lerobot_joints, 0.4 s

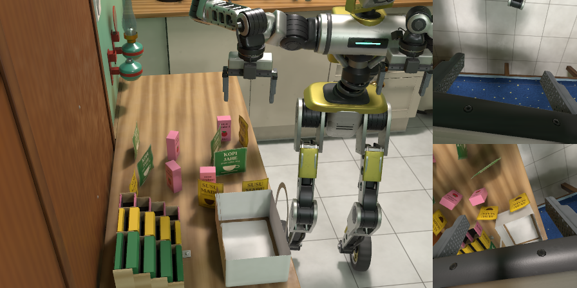R joints 146 67 -127 105 113 -100 33, 379 -350 308, 0 0 -100, 0 100 0, 110. L joints 103 30 -71 129 -65 102 -76, 260 79 280, 0 0 -100, -2 100 0, 110. Torso joints 403. Base. Camera 1475 -343 949, -80 -7 -59, -8 100 0
{"right_j1.pos": 146.1, "right_j2.pos": 66.9, "right_j3.pos": -127.3, "right_j4.pos": 105.2, "right_j5.pos": 113.0, "right_j6.pos": -100.2, "right_j7.pos": 33.4, "right_grip.pos": 100, "left_j1.pos": 102.9, "left_j2.pos": 30.3, "left_j3.pos": -71.2, "left_j4.pos": 129.3, "left_j5.pos": -64.8, "left_j6.pos": 101.8, "left_j7.pos": -75.5, "left_grip.pos": 100, "t1.pos": 402.9, "forward.pos": 0.0, "left.pos": 0.0, "turn_left.pos": 0.0}

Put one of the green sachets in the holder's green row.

{"right_j1.pos": 146.1, "right_j2.pos": 67.1, "right_j3.pos": -127.4, "right_j4.pos": 105.2, "right_j5.pos": 112.9, "right_j6.pos": -100.2, "right_j7.pos": 33.3, "right_grip.pos": 100, "left_j1.pos": 102.9, "left_j2.pos": 30.2, "left_j3.pos": -71.2, "left_j4.pos": 129.3, "left_j5.pos": -64.8, "left_j6.pos": 101.7, "left_j7.pos": -75.5, "left_grip.pos": 100, "t1.pos": 402.9, "forward.pos": 37.9, "left.pos": -3.6, "turn_left.pos": -11.9}
